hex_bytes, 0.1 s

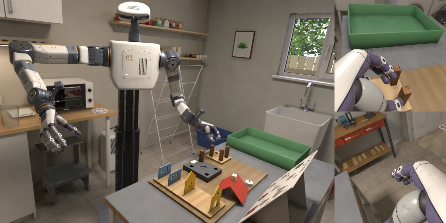R -320 345 728, 76 64 -3, -4 0 -100, 96, tips 15 -12 123, 21 106 124, 4 106 125, -13 107 122, -28 104 102. L 331 527 1239, 50 72 -49, -71 1 -71, 33, tips 15 -23 124, 24 -71 126, 6 -70 125, -10 -40 65, -22 -39 58. Base. Camera 1515, 2 29 96, 100 -7 0

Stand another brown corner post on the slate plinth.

8008008008008008000008008008008008008008008008008008008008008008007B07358AC8047E67E89EA800800800800800800800800800800800800800800800800800800
